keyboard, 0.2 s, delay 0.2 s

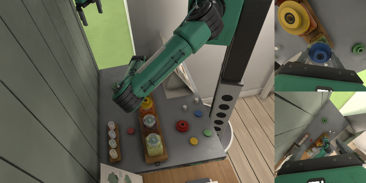R -274 449 889, 0 100 0, 49 0 87, 110. L -83 911 822, -1 100 0, -80 -1 60, 73. Base. Camera 1062, -10 75 65, 99 13 0

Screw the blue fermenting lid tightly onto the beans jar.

L> e20 x13
